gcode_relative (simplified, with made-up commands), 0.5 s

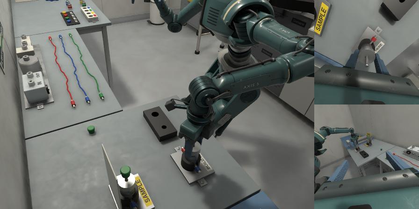R 403 -92 307, 11 98 -17, 99 -10 4, 110. L 295 589 92, 0 1 -100, -70 -71 -1, 45. Base. Camera 453 1041 650, -8 -76 -65, -100 8 2

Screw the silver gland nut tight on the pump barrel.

T2 G91 G1 X-0.3 Y-0.2 Z-0.1 A-0.2 B0.4 C-56.7 S35.2
